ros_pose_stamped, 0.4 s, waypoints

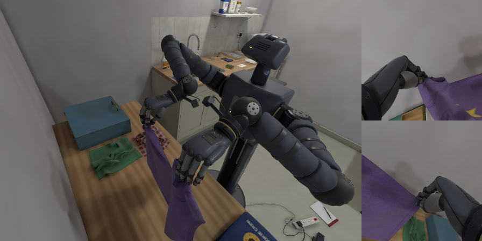R 585 -117 1253, 42 -8 -90, 89 -18 43, 0, tips 17 38 125, 22 52 126, 5 50 126, -13 47 122, -28 49 109. L 646 170 1324, 43 0 -90, -90 -1 -43, 0, tips 14 -46 124, 23 -53 127, 3 -48 125, -13 -47 122, -27 -49 109. Base. Camera 832 346 1690, -53 -58 -62, -78 62 9
right_pose: {position: {x: 0.5851, y: -0.1174, z: 1.2527}, orientation: {x: 0.754, y: 0.619, z: 0.140, w: 0.169}}
right_gripper: {position: 0.0000}
right_thumb: {thumb_x: 0.0167, thumb_y: 0.0383, thumb_z: 0.1250}
right_index: {index_x: 0.0220, index_y: 0.0521, index_z: 0.1262}
right_middle: {middle_x: 0.0054, middle_y: 0.0504, middle_z: 0.1258}
right_ring: {ring_x: -0.0125, ring_y: 0.0474, ring_z: 0.1220}
right_little: {little_x: -0.0275, little_y: 0.0490, little_z: 0.1093}
left_pose: {position: {x: 0.6459, y: 0.1705, z: 1.3243}, orientation: {x: -0.695, y: 0.685, z: -0.155, w: 0.156}}
left_gripper: {position: 0.0000}
left_thumb: {thumb_x: 0.0142, thumb_y: -0.0464, thumb_z: 0.1245}
left_index: {index_x: 0.0231, index_y: -0.0533, index_z: 0.1266}
left_middle: {middle_x: 0.0027, middle_y: -0.0483, middle_z: 0.1248}
left_ring: {ring_x: -0.0125, ring_y: -0.0471, ring_z: 0.1220}
left_little: {little_x: -0.0272, little_y: -0.0490, little_z: 0.1092}
base: {forward: 0.0000, left: 0.0000, turn_left: 0.000}

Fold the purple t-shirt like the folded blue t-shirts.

right_pose: {position: {x: 0.6158, y: -0.1589, z: 1.2529}, orientation: {x: 0.738, y: 0.638, z: 0.144, w: 0.166}}
right_thumb: {thumb_x: 0.0214, thumb_y: 0.0837, thumb_z: 0.0980}
right_index: {index_x: 0.0177, index_y: 0.0244, index_z: 0.1120}
right_middle: {middle_x: 0.0049, middle_y: 0.0369, middle_z: 0.1179}
right_ring: {ring_x: -0.0125, ring_y: 0.0477, ring_z: 0.1220}
right_little: {little_x: -0.0271, little_y: 0.0498, little_z: 0.1092}
left_pose: {position: {x: 0.6606, y: 0.1326, z: 1.3241}, orientation: {x: -0.711, y: 0.667, z: -0.153, w: 0.162}}
left_thumb: {thumb_x: 0.0220, thumb_y: -0.0897, thumb_z: 0.0979}
left_index: {index_x: 0.0172, index_y: -0.0231, index_z: 0.1111}
left_middle: {middle_x: 0.0049, middle_y: -0.0377, middle_z: 0.1186}
left_ring: {ring_x: -0.0125, ring_y: -0.0474, ring_z: 0.1219}
left_little: {little_x: -0.0271, little_y: -0.0498, little_z: 0.1092}
